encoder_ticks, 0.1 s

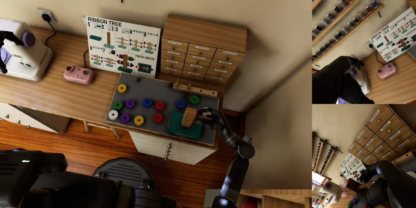R joints -11 50 21 86 137 -66 5, 396 -396 214, 8 100 -1, 99 -8 -7, 28, tips 15 26 125, 24 69 126, 7 69 126, -10 41 63, -22 39 58. L joints 96 62 -45 109 81 -109 40, 412 322 469, 0 0 -100, -100 0 0, 96, tips 15 12 123, 24 -105 124, 6 -106 125, -10 -40 66, -22 -39 60. Torso joints 319. Base. Camera 72 -250 1059, 38 7 -92, 17 -99 0
1924,2613,2292,3021,3603,1299,2110,28,15,26,125,24,69,126,7,69,126,-10,41,63,-22,39,58,3141,2757,1531,3292,2972,807,2503,96,15,12,123,24,-105,124,6,-106,125,-10,-40,66,-22,-39,60,319,0,0,2048

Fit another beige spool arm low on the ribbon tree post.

1925,2614,2293,3018,3604,1296,2110,28,15,26,125,24,68,126,7,69,126,-10,41,65,-21,39,59,3141,2757,1531,3292,2972,807,2503,96,15,12,123,24,-106,124,5,-106,125,-10,-40,66,-21,-39,60,319,0,0,2048
